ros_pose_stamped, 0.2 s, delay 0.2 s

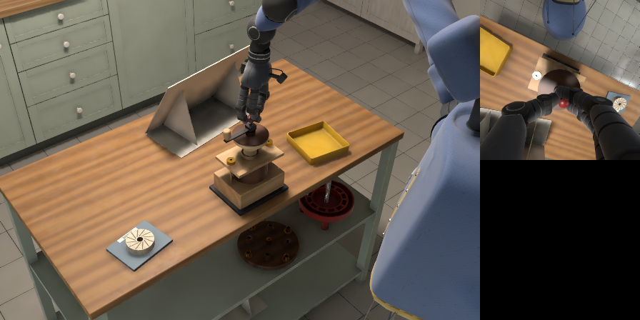R 639 -124 1141, 1 9 -100, 3 100 9, 0, tips 0 -11 175, 15 2 174, -15 22 179. Camera 24 1093 2122, 36 -67 -64, -87 -49 1
pose: {position: {x: 0.6389, y: -0.1244, z: 1.1409}, orientation: {x: 0.015, y: 0.999, z: 0.043, w: 0.002}}
gripper: {position: 0.0004}
thumb: {thumb_x: 0.0000, thumb_y: -0.0108, thumb_z: 0.1755}
index: {index_x: 0.0152, index_y: 0.0020, index_z: 0.1743}
middle: {middle_x: -0.0152, middle_y: 0.0221, middle_z: 0.1788}

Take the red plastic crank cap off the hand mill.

pose: {position: {x: 0.6722, y: -0.1146, z: 1.1595}, orientation: {x: 0.016, y: 0.999, z: 0.043, w: 0.002}}
gripper: {position: 0.0000}
thumb: {thumb_x: 0.0000, thumb_y: -0.0018, thumb_z: 0.1713}
index: {index_x: 0.0152, index_y: 0.0013, index_z: 0.1739}
middle: {middle_x: -0.0152, middle_y: 0.0062, middle_z: 0.1731}
